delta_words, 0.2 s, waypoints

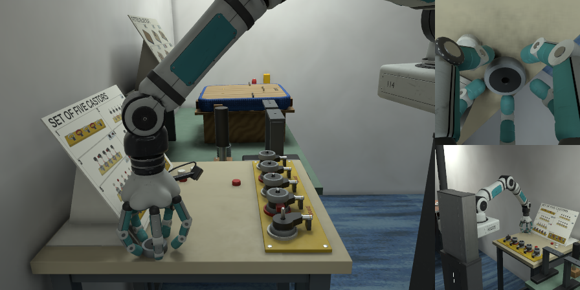R -132 378 576, 0 100 0, -35 0 -94, 57, tips 0 -36 147, 35 -11 147, 21 30 147, -21 29 147, -35 -11 147. Base. Camera 399, -1 31 95, 100 4 0

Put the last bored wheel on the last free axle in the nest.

R down 6 tipaway 0 close 10t500505500i495501500m497496500r503496500l505501500 B500500500
